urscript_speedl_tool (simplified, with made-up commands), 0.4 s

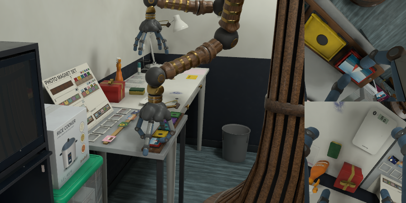R -10 329 2039, 0 100 0, -53 0 -85, 195, tips 0 -110 179, 109 0 179, 0 109 179, -109 0 179. L 11 608 1347, 0 100 0, 96 0 -28, 35, tips 0 28 163, 137 0 165, 0 -27 163, -137 0 165. Base. Camera 631, 0 30 95, 100 0 0

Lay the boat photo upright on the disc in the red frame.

right: speedl(in_tool([0.000, 0.000, 0.000, 0.00, 0.00, 0.00]), a=5)
right: rq_move(0)
right: set_thumb([0.000, 0.000, 0.000])
right: set_index([0.000, 0.000, 0.000])
right: set_middle([0.000, 0.000, 0.000])
right: set_ring([0.000, 0.000, 0.000])
left: speedl(in_tool([0.051, -0.031, -0.053, 0.00, 0.00, 0.02]), a=5)
left: rq_move(193)
left: set_thumb([0.000, 0.015, 0.003])
left: set_index([0.013, 0.000, -0.011])
left: set_middle([0.000, -0.014, 0.003])
left: set_ring([-0.013, 0.000, -0.010])
set_base([0.000, 0.000, 0.000])
